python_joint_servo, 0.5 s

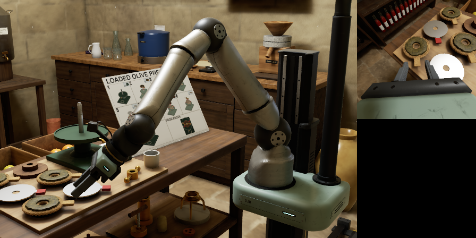R joints 45 30 35 108 87 -34 103, 618 -258 72, 52 -52 -68, -70 -71 0, 44. Torso joints 409. Base. Camera 1259 577 548, -76 -59 -28, -62 79 -1
arm.servo_j([0.778, 0.516, 0.605, 1.891, 1.512, -0.591, 1.803])
arm.gripper.move(0.044)
torso.move(0.409)
base.move(0.000, 0.000, 0.000)

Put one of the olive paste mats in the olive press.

arm.servo_j([0.766, 0.561, 0.587, 1.867, 1.465, -0.591, 1.833])
